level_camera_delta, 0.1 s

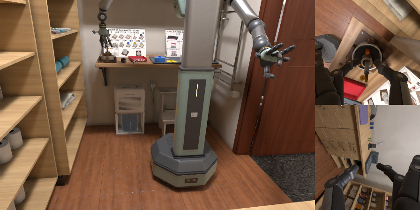R 501 175 892, -13 30 -95, 10 -95 -31, 44, tips 0 -31 145, 23 102 129, 0 30 147, -23 102 129. L -457 226 1925, 1 100 0, -62 1 78, 32, tips 0 25 145, 23 -102 130, 0 -24 146, -23 -100 132. Base. Camera 1220, 1 37 93, 100 -4 0

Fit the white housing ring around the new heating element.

R500500500500500500501t500499500i500500500m500500499r500499501 L522454504500495500521t500513500i500500500m500488500r500497497 B500500500
